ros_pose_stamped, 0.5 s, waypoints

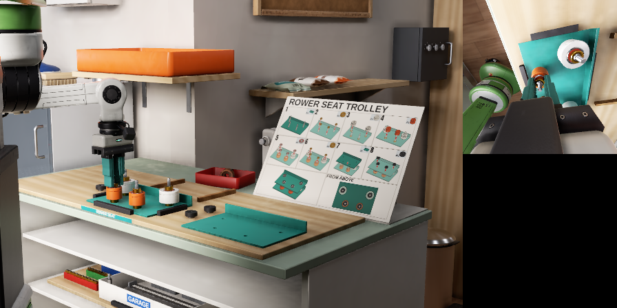R 674 -175 72, -1 0 -100, 67 -74 0, 20. Base. Camera -1092 -309 449, 98 -9 -17, -9 -100 0
pose: {position: {x: 0.6744, y: -0.1748, z: 0.0721}, orientation: {x: -0.933, y: -0.361, z: 0.003, w: 0.001}}
gripper: {position: 0.0197}
base: {forward: 0.0000, left: 0.0000, turn_left: 0.000}

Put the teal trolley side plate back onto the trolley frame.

pose: {position: {x: 0.6749, y: -0.1747, z: 0.0796}, orientation: {x: -0.933, y: -0.361, z: 0.002, w: 0.000}}
gripper: {position: 0.0317}
